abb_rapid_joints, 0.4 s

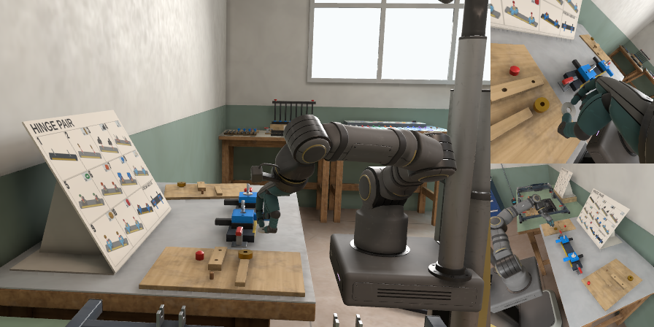R joints 75 -64 90 75 28 95 96, 353 323 60, 9 4 -99, 35 -94 0, 11, tips 14 22 91, 15 54 92, 5 37 55. Torso joints 402. Base. Camera 336 1143 327, 7 -98 -17, -100 -7 2
MoveAbsJ [74.9,-64.1,90.1,75.1,27.5,95.3,96.2], vmax, fine, tool0;
g_MoveTo 10.9;
Set_thumb [14.4,21.9,91.2];
Set_index [14.8,53.9,91.5];
Set_middle [5.5,36.9,55.4];
Set_torso [402.1];
Set_base [0.0,0.0,0.0];

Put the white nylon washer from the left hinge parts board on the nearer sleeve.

MoveAbsJ [71.4,-57.6,82.0,93.1,21.3,84.2,83.4], vmax, fine, tool0;
g_MoveTo 0.0;
Set_thumb [14.1,25.0,89.2];
Set_index [15.7,48.6,89.4];
Set_middle [5.5,36.8,54.6];
